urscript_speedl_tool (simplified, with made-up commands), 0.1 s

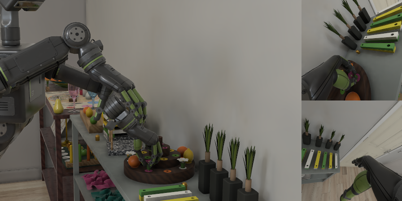R -76 262 1104, 0 100 0, 97 0 -24, 96, tips 15 -12 123, 21 106 124, 4 106 125, -13 107 122, -28 104 102. L -4 512 1491, 10 99 10, -96 7 25, 9, tips 15 -34 124, 23 -54 124, 7 -61 125, -11 -43 56, -22 -42 51. Base. Camera 580, 0 19 98, 100 -1 0

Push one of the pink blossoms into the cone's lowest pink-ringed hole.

right: speedl(in_tool([0.000, 0.000, 0.000, 0.00, 0.00, 0.00]), a=5)
right: rq_move(0)
right: set_thumb([0.000, 0.000, 0.000])
right: set_index([0.000, 0.000, 0.000])
right: set_middle([0.000, 0.000, 0.000])
right: set_ring([0.000, 0.000, 0.000])
right: set_little([0.000, 0.000, 0.000])
left: speedl(in_tool([0.002, 0.006, 0.024, 0.00, 0.00, 0.00]), a=5)
left: rq_move(255)
left: set_thumb([0.000, 0.000, 0.000])
left: set_index([0.000, 0.000, 0.000])
left: set_middle([0.000, 0.000, 0.000])
left: set_ring([0.000, 0.000, 0.000])
left: set_little([0.000, 0.000, 0.000])
set_base([0.000, 0.000, 0.00])
